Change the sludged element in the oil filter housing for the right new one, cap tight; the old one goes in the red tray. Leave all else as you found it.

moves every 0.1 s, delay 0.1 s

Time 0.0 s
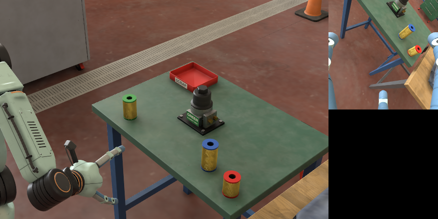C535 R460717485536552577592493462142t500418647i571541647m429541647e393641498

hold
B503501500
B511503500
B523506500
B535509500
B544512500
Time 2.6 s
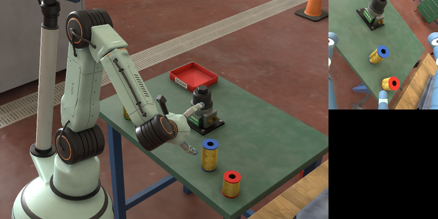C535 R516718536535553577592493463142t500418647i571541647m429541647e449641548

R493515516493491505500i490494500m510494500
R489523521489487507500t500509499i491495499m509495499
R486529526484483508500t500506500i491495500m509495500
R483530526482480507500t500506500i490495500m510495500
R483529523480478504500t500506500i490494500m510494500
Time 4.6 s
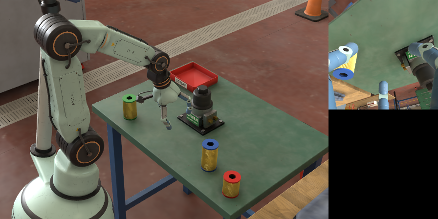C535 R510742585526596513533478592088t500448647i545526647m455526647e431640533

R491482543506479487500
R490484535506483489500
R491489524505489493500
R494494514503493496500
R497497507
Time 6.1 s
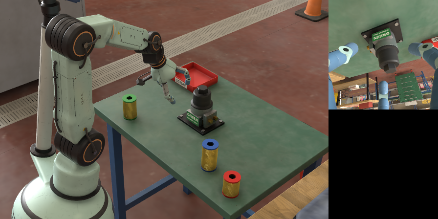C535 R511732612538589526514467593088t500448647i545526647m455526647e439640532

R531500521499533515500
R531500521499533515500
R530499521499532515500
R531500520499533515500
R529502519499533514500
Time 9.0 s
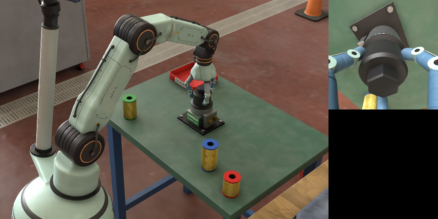C535 R538752630500600500598500481062t500462646i532522646m463519646e479659574

R501499499501444500500t500521494i478482491m528487490
R500499499501445500500t500521494i478484491m527487490
R501499500500444500500i477485491
R501499500500445500500
R501499500500446500500m525485491
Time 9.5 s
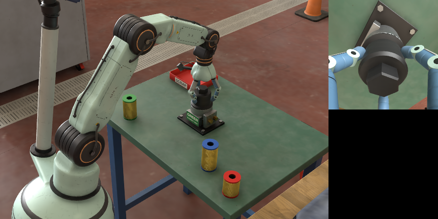C535 R539752629500600500567500574063t500461646i534519646m466520646e479658574

R501499500501445500500i475486491
R500499501501445500500m524485491
R501499501500445499500
R501499501500446499500
R500499501501446500500
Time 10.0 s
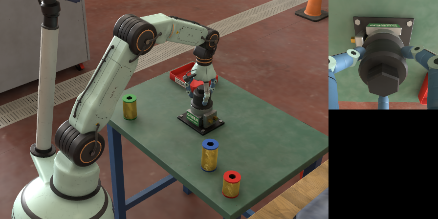C535 R539752629500600500471500596063t500461646i534519646m466520646e479658574

R501499501501445500500
R500499501500445500500
R500499501500446500500
R500499501501446500500
R500499501501445500500t500516496i481489494m518488494
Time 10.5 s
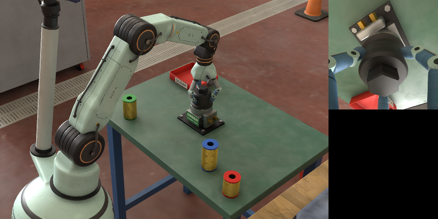C535 R539752629500600500403500526063t500461646i534519647m466520646e479658574

R500499501500444500500t500505499i493496499m506496499
R500499501500449500500t500499500i501500500m499500500
R500499501501468500500t500497500i503501500m497501500
R500500500501492500500t500495500i504502500m496502500
R500500500500522500500t500494500i504502500m495503500
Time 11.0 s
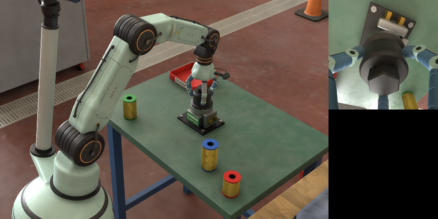C535 R539751629500600500414500449067t500459646i537521647m464521647e479658574

R500500500500544500500t500496500m497502500
R500500500500553500500m499501500
R500500500500556500500
R500500500500556501500
R500500500500556501500
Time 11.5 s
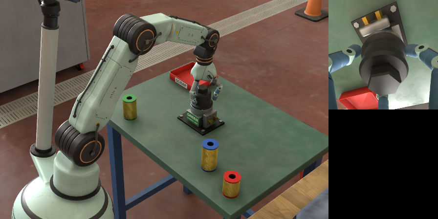C535 R539751629500600500405500531076t500454646i540523647m460523647e479658574

R500500500499556500500
R500500500499556500500
R500500500500555500500
R500500500500555500500
R500500500500556500500
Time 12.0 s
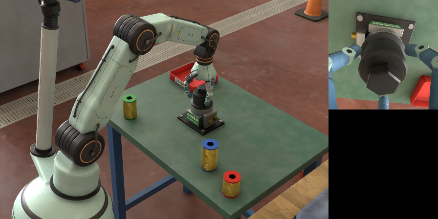C535 R539751629500600500469500595076t500454646i540523647m460523647e479658574

R500500500500557500500
R500500500500556500500
R500500500500556500500
R500500500500556500500
R500500500500555500500
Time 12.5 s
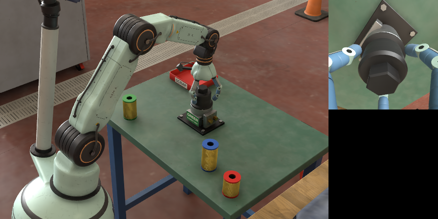C535 R539751629500600500575500567076t500454646i540523647m460523647e479658574

R500500500501555500500
R500500500501555500500
R500500500500556500500
R500500500500556500500
R500500500500556500500
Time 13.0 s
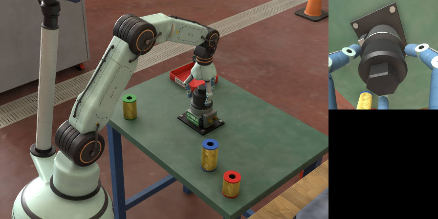C535 R539751629500600500595500469076t500454646i540523647m460523647e479658574

R500500500500556501500
R500500500500555500500
R500500500500555500500t500505500i495498500m504497500
R499500500500556500500
R500500500500552500500t500505500i495498500m504497500
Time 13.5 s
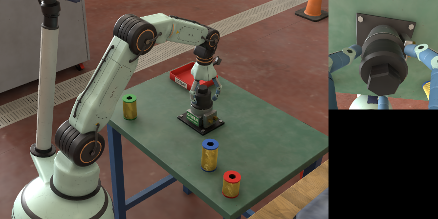C535 R539751629500600500520500402072t500456646i538522647m462522647e479658574

R500500500500532500500t500505500i495497500m504498500
R500500500500507500500t500505500i495497500m504498500
R500500500500478500500t500504499i494496498m506496499
R500500500500456500500t500515496i480488493m519489494
R500500500500446500500t500525492i469481486m531483487
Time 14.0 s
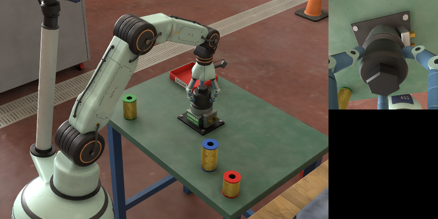C535 R539751629500600500505500400065t500460647i535521647m464520647e479658574

R500500500500444500500t500526491i468481485m532482486
R500499500500444500500t500524492i470481487m531484487
R500499500500444500500t500523493i472482488m529484489
R500499500500445500500t500522493m529485489
R500499500501445500500t500521493i473482489m528485489
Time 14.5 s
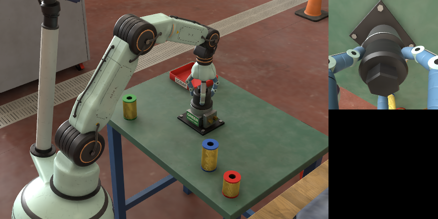C535 R539751629500600500589500454063t500461646i534521646m465519646e479658574

R500499500501444500500m528486490
R500499500500445499500
R500499500500444499500
R501499501500443500500t500521494i474483489m527486490
R501499501500445500500
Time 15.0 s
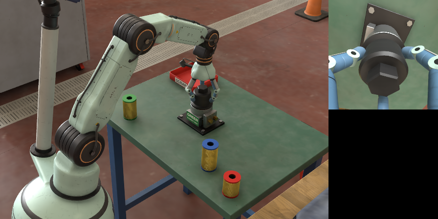C535 R539751629501600500584500554063t500461646i534520646m466520646e478658573

R500499501501445500500
R500499500501444500500
R500499500500443500500
R500499501500444500500
R500499501500444500500
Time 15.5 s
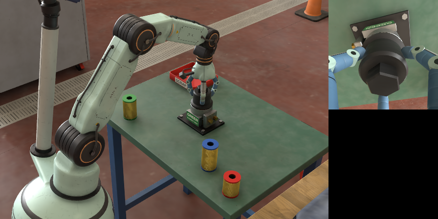C535 R539751629500600500495500600063t500461646i534520646m466519646e479658573

R500499500501444500500
R500499500501445500500i473484490
R500499500500444500500
R500499501500444500500
R500499501500444500500
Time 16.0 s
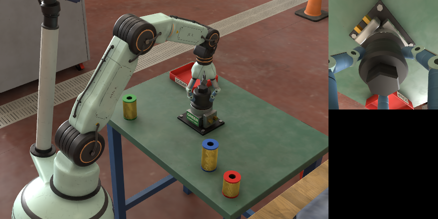C535 R539751629500600500411500546063t500461646i534520646m466520646e479658573

R500499500500445500500t500516496i479488493m519490494
R500499500500445500500t500505499i493496499m507496499
R500499500500447500500t500499500i501500500m499500500
R500500500500467500500t500497500i503501500m497501500
R500500500500488500500t500495500i504502500m496502500
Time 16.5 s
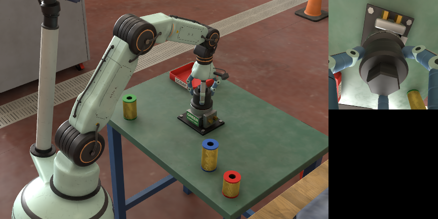C535 R539751629500600500409500457065t500460646i536521647m465520647e479658574

Rt500494500i504502500m496503500
Rt500496500m497502500
R500500500500504500500i501501500
R500500500500523500500
R500500500500544500500
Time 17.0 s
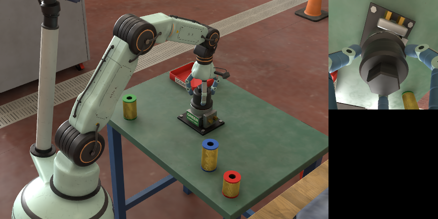C535 R539751629500600500411500453076t500454646i540523647m460523647e479658574

R500500500500555500500
R500500500500556500500
R500500500500556500500
R500500500500555500500
R500500500500556501500
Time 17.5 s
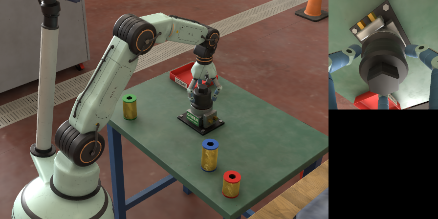C535 R539751629500600500413500550076t500454646i540523647m460523647e479658573

R500500500500557501500
R500500500500557500500
R500500500500556500500
R500500500500555500500
R500500500500556500500
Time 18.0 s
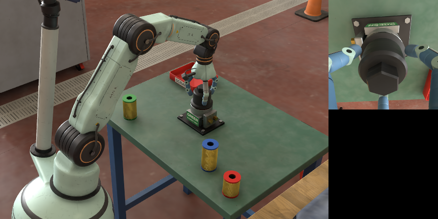C535 R539751629500600500500500600076t500454646i540523647m460523647e479658573

R500500500500556500500
R500500500500556500500
R500500500500556501500
R500500500500556501500
R500500500500556500500
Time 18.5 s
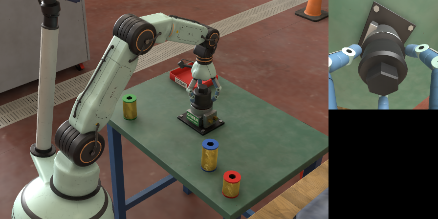C535 R539751629500600500587500550076t500454646i540523647m460523647e479658573

R500500500500556500500
R500500500500555500500
R500500500500555500500
R500500500500556500500
R500500500500556500500t500505500i496497500m504498500
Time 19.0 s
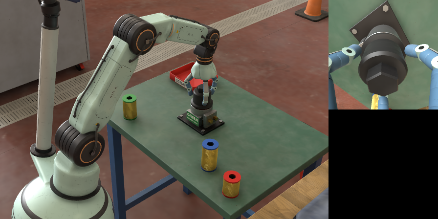C535 R539751629500600500592500460076t500454646i540523647m460523647e479658574

R500500500500556500500
R500500500500552500500i496497500m504497500
R500500500500532500500t500505500i495497500m504497500
R500500500500507500500i495497500m500499500
R500500500500479500500t500501500i498499499m501499499
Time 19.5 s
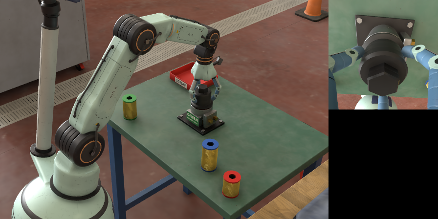C535 R539751629500600500524500403066t500459646i536520647m464521647e479658574

R500500500500456500500t500510498i486492496m515492496
R499500500500445500500t500521494i474484490m528485490
R499500500500444500500t500528490i466480484m536480484
R500499500500444500500i467480484m533481485
R500499500500444500500t500525492i469481486m531482487
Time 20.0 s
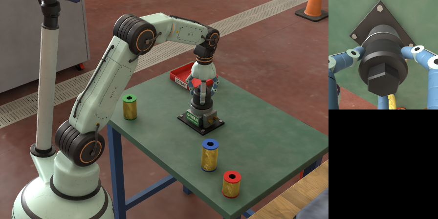C535 R539751629500600500583500445063t500461646i534520646m466520646e479658574

R500499500500444500500t500523493i471482487m529483488
R500499500500443500500t500522493i472483488m528484489
R500499500500443500500i473483488
R500499500501444500500t500521494i473483489m527485490
R501499500501445500500i474483489
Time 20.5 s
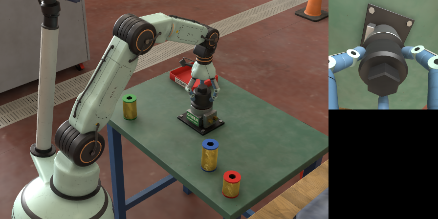C535 R538751629500600500589500545063t500461646i534520646m465520646e478658574

R501499500500444500500
R500499501500444500500i474484489
R500499501500444500500
R500499500501444500500
R500499500501444500500
